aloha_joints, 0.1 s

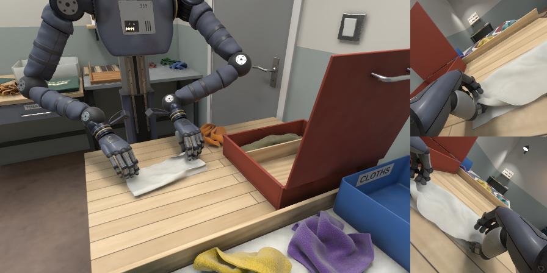R joints -4 34 -36 107 -5 -29 41, 456 -134 826, 31 19 -93, 89 29 36, 28, tips 15 25 124, 21 68 126, 4 68 125, -13 68 121, -28 70 109. L joints 48 25 -112 104 -16 -89 120, 442 68 826, 37 -1 -93, -92 -16 -36, 20, tips 15 -31 124, 21 -65 125, 4 -66 125, -12 -60 122, -27 -63 109. Torso joints 809. Base. Camera 1165 -195 1304, -81 37 -46, 41 91 1
[0.843, 0.438, -1.948, 1.817, -0.285, -1.558, 2.094, 0.21, 0.015, -0.031, 0.124, 0.021, -0.065, 0.125, 0.004, -0.066, 0.125, -0.012, -0.060, 0.122, -0.027, -0.063, 0.109, -0.070, 0.600, -0.627, 1.862, -0.092, -0.500, 0.722, 0.29, 0.015, 0.025, 0.124, 0.021, 0.068, 0.126, 0.004, 0.068, 0.125, -0.013, 0.068, 0.121, -0.028, 0.070, 0.109, 0.809, 0.000, 0.000, 0.000]

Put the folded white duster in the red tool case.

[0.829, 0.435, -1.958, 1.838, -0.301, -1.589, 2.098, 0.21, 0.015, -0.028, 0.124, 0.021, -0.066, 0.125, 0.004, -0.065, 0.125, -0.012, -0.064, 0.122, -0.027, -0.066, 0.109, -0.116, 0.604, -0.606, 1.891, -0.110, -0.496, 0.721, 0.29, 0.015, 0.025, 0.124, 0.021, 0.068, 0.126, 0.004, 0.068, 0.125, -0.013, 0.068, 0.121, -0.028, 0.071, 0.109, 0.809, 0.000, 0.000, 0.000]
